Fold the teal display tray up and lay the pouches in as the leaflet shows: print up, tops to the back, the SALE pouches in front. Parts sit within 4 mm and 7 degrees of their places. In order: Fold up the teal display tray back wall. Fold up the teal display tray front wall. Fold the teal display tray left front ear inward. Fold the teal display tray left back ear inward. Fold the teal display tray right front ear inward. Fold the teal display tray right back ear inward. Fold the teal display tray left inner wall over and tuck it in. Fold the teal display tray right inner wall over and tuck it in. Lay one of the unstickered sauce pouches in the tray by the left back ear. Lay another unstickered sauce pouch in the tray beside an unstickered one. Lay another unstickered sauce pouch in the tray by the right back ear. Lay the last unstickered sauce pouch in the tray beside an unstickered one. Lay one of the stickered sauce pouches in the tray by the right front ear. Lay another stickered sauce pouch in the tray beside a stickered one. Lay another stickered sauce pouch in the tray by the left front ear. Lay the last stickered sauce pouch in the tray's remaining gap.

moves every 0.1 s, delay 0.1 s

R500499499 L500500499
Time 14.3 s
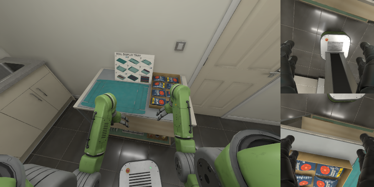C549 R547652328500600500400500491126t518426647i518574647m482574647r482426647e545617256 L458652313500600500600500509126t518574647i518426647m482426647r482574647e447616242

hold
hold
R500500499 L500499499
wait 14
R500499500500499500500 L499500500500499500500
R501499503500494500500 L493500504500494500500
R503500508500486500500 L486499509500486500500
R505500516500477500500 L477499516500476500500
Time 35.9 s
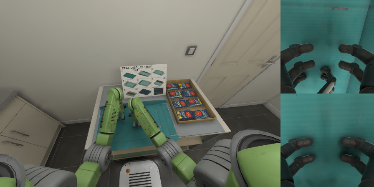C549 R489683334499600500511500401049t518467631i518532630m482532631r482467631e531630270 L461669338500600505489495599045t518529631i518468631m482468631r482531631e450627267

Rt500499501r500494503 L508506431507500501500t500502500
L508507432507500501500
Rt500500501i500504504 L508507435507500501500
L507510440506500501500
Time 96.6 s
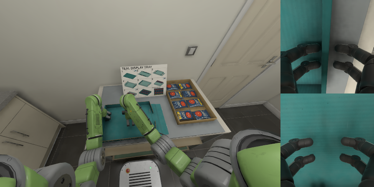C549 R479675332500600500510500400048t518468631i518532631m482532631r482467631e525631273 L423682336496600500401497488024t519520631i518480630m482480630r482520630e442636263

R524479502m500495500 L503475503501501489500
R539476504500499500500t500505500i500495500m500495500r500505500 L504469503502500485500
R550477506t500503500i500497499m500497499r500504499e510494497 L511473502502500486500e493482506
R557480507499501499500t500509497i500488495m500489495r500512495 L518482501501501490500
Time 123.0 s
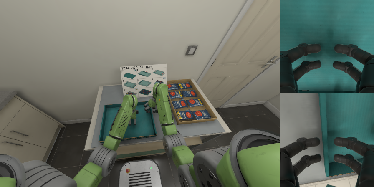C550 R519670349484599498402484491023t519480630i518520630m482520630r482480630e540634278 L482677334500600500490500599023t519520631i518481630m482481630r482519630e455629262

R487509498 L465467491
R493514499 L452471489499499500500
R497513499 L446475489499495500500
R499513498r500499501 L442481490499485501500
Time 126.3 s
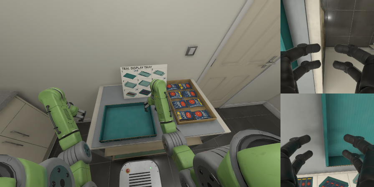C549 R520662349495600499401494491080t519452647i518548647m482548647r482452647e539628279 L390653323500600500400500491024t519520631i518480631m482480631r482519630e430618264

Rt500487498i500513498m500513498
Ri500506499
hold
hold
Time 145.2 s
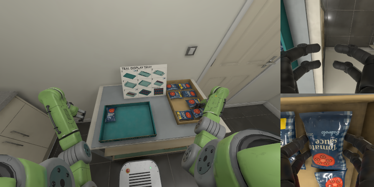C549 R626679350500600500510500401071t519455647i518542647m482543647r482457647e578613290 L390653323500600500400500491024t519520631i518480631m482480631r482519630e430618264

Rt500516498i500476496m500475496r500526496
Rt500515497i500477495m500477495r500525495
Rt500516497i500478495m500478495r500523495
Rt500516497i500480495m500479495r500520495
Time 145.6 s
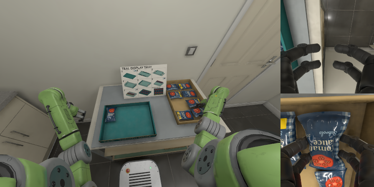C549 R626678350500600500510500401050t518464646i518530645m482530645r482470645e578613290 L390653323500600500400500491024t519520631i518480631m482480631r482519630e430618264

R499499499i500482496r500519496
R499495499t500510499i500487498m500486498r500514497
R499486499t500507499i500492499m500491499r500509498
R498472499t500504500i500495500m500494500r500506499
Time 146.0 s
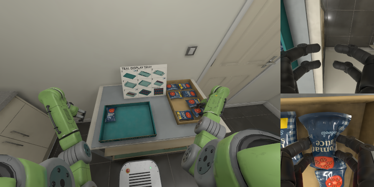C550 R626677350500600500510500401037t518470645i518524645m482525645r482476645e578612289 L390653323500600500400500491024t519520631i518480631m482480631r482519630e430618264

R490465499500502500500t500503500i500496500m500495500r500504500
R476466499500507500500t500502500i500497500m500496499r500503500
R458474498500511500500t500502500i500497500m500496499r500503500
R443483498500515500500i500497499m500496499
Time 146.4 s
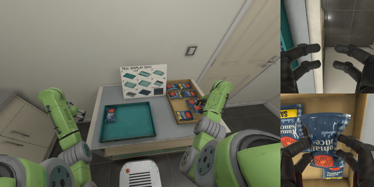C550 R619664350500600500503500400043t518468646i518527647m482528647r482473647e574609288 L390653323500600500400500491024t519520631i518480631m482480631r482519630e429618264

R434492499499518501500t500503500i500497499m500496499r500504499
R431496499499519501500t500503499r500504499
R431498499499519501500i500496499
R431499499500518501500t500503499m500495499r500504499e474506487 Le500501501
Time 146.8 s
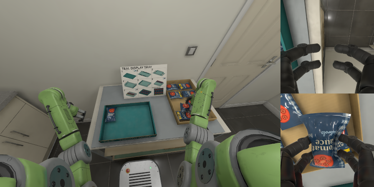C549 R592661350501600500478500402047t518467647i518529647m482530647r482471647e562613281 L390653323500600500400500491024t519520631i518480631m482480631r482519630e430618264

R431499499500518501500i500496499m500496499e476506488
R431499498500519501500t500503500e479507491
R431499498499519501500e480507495
R432499499500518501500e482505498
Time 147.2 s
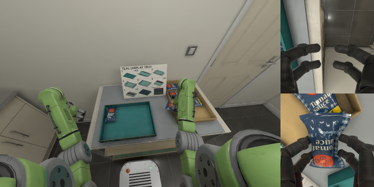C549 R563661350501600500452501412048t518466647i518530647m482531647r482470647e551616276 L390653323500600500400500491024t519520631i518480631m482480631r482519630e430618264

R432499499500518501500r500504499e482505501
R431499499500519502500
R431499499500519502500
R432499498500519501500
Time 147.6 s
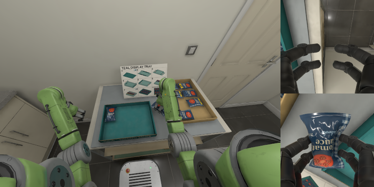C549 R534660350501600500431501428048t518466647i518530647m482531647r482469647e543618275 L390652323500600500400500491024t519520631i518480631m482480631r482519630e430617264

R432499498500518501500
R432498499500518501500
R431498499500519501500
R432498499501519501500
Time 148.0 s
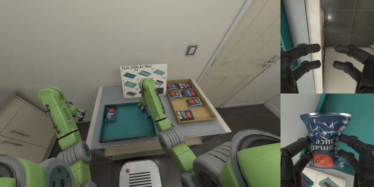C549 R505660350501600499414501449048t518466647i518530647m482531647r482469647e533620280 L390652323500600500400500491024t519520631i518480631m482480631r482519630e430617264

R433500498501518502500
R436501498501517502500
R441505498500516501500
R448509499500514501500
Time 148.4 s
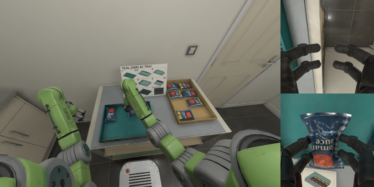C550 R477661350501600500404501473048t518466647i518530647m482531647r482469647e520620287 L390652323500600500400500491024t519520631i518480631m482480631r482519630e431617264

R458510499501512502500
R470507499501509502500
R483504499501505501500
R493501499501502501500
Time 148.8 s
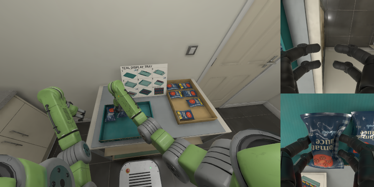C550 R461665349501600499401501489048t518466647i518530647m482531647r482469647e510620292 L390652323500600500400500491024t519520631i518480631m482480631r482519630e431617263

hold
hold
hold
hold
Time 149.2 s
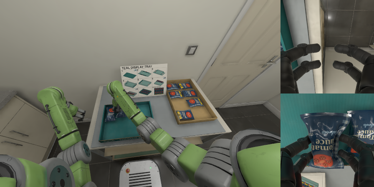C550 R460666349500600500401500490048t518466647i518530647m482531647r482469647e508620292 L390652323500600500400500491024t519520631i518480631m482480631r482519630e431617264

hold
R502498499
R503498499
hold
hold
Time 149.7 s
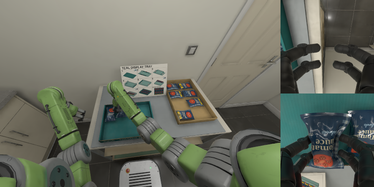C550 R460666349500600500401500490048t518466647i518530647m482531647r482469647e509620292 L390652323500600500400500491024t519520631i518480631m482480631r482519630e431617264

hold
hold
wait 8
R501503499e500498500
R500508498e501499499
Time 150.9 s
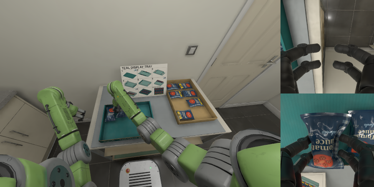C550 R460666349500600500401500490048t518466647i518530647m482531647r482469647e509620292 L390652323500600500400500491024t519520631i518480631m482480631r482519630e431617264

R500514497
R500518496
R500517497
R500513498501499501500
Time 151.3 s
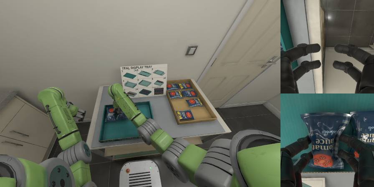C550 R460672349500600500401500490048t518466647i518530647m482531647r482469647e509622291 L390653323500600500400500491024t519520631i518480631m482480631r482519630e431618264

R501508499
R502505499
R502502499500500500500
hold
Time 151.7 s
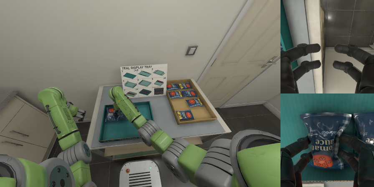C550 R459677349500600500401500489048t518466647i518530647m482531647r482469647e510624290 L390653323500600500400500491024t519520631i518480631m482480631r482519630e431618264

R501500499i500496500
hold
R501501499m500495500
Rt500500499i500500499m500499500r500501500
Rt500494500i500508500m500507500r500492500
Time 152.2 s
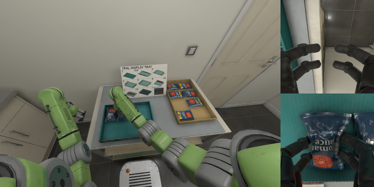C549 R459677349500600500401500489049t518466647i518531647m482532647r482469647e509624290 L390653323500600500400500491024t519520631i518480631m482480631r482519630e431618264

Rt500491500i500513500m500512500r500487500
Rt500492500i500512500m500511499r500488499
R501499499t500494499i500509499m500509499r500491498
Rt500497499i500503499m500503499r500496499
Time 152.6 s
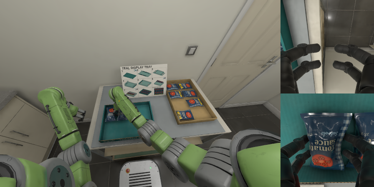C550 R459678349500600500401500489071t518457647i518543647m482543647r482457647e509624290 L390653323500600500400500491024t519520631i518480631m482480631r482519630e431618264

Rt500499500r500499500
Rt500501500i500499500m500499500r500501500
hold
R501497499t500501500r500501500
R501488499
R501478499
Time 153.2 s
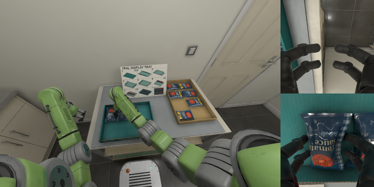C549 R459677349500600500401500489073t518455646i518545646m482545646r482455646e509624290 L390653323500600500400500491024t519520631i518480631m482480631r482519630e431618264

R501466499
R502459499
R501463499
R501474499
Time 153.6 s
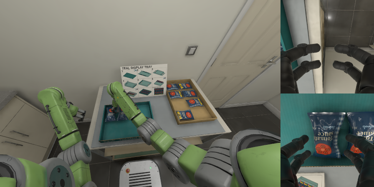C549 R459664349499600501401499489073t518456646i518545646m482545646r482455646e509619291 L390653323500600500400500491024t519520631i518480631m482480631r482519630e431618264

R501486499
hold
hold
hold
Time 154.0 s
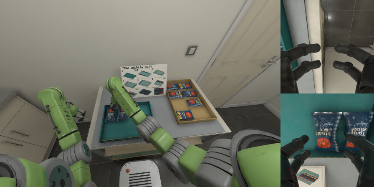C549 R459657349500600500401500489073t518456646i518545646m482545646r482455646e508616292 L390653323500600500400500491024t519520631i518480631m482480631r482519630e431618264

B500499501
B498495507
B494487517
B490476530
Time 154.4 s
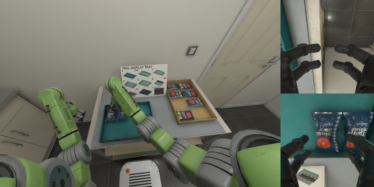C550 R460657348500600500401500489073t518456646i518545646m482545646r482455646e509616292 L390653323500600500400500491024t519520631i518480631m482480631r482519630e431618263

B487466542
B485458552
B482451561
B480445569
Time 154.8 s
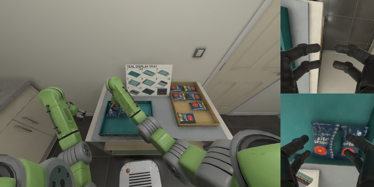C550 R461657348500600500401500489073t518456646i518545646m482545646r482455646e510616291 L391652323500600500400500491024t519520631i518480631m482480631r482519630e432617263

B479441574
B479439577
B479437579
B479438578
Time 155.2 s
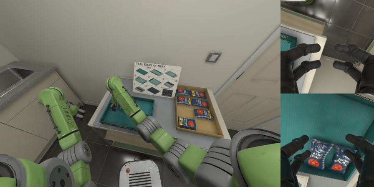C549 R460657349500600500401500489073t518456646i518545646m482545646r482455646e509616292 L391653324500600500400500491024t519520631i518480631m482480631r482519630e431618264

B480441574
B481446568
B483452560
B485459551
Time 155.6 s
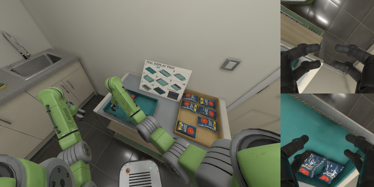C549 R459657349500600500401500489073t518456646i518545646m482545646r482455646e507616293 L390652324500600500400500491024t519520631i518480631m482480631r482519630e430618265

B488469540
B491478529
B495487516
hold
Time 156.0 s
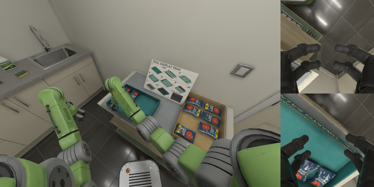C549 R459657349500600500401500489073t518456646i518545646m482545646r482455646e506616293 L389652324500600500400500491024t519520631i518480631m482480631r482519630e429618264

hold
hold
hold
hold
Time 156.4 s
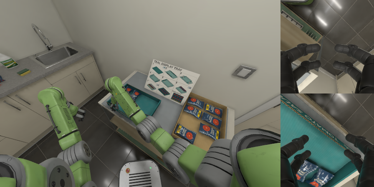C550 R459658349500600500401500489073t518456646i518545646m482545646r482455646e508616292 L390653323500600500400500491024t519520631i518480631m482480631r482519630e431618264

hold
hold
hold
hold
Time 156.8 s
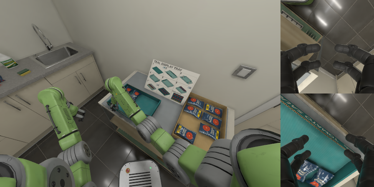C549 R459657349500600500401500489073t518456646i518545646m482545646r482455646e508616292 L390652323500600500400500491024t519520631i518480631m482480631r482519630e430618264

R513500498500504500500t500498500i500502500m500502500r500498500
R528501496500510500500t500493500i500507500m500507500r500493500
R546502494500516500500
R561503493500521500500
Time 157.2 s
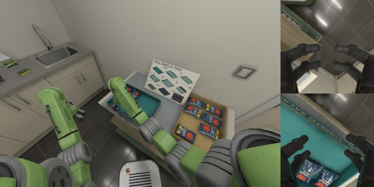C550 R465658348500600500400500496077t518454646i518546646m482546646r482453646e512618290 L390653323500600500400500491024t519520631i518480631m482480631r482519630e431618263

R569502493500524500500r500498500
R569501493499525500500
R569500493499525499500
R569500493499526499500
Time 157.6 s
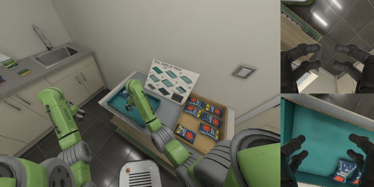C549 R491659345499600501404498528086t518449646i518551646m482551646r482449646e527624282 L390652323500600500400500491024t519520631i518480631m482480631r482519630e430618264

R569500494499526499500
R570500495499525499500
R571500497499525499500
R571500499499525499500
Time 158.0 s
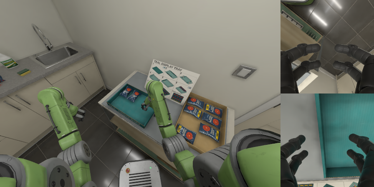C549 R520658343499600501421499561087t518449646i518551646m482551646r482448646e539625273 L390653323500600500400500491024t519520631i518480631m482480631r482519630e430618264

R570500500499525499500
R569500499500525499500
R569501494500525498500
R569500490500525498500
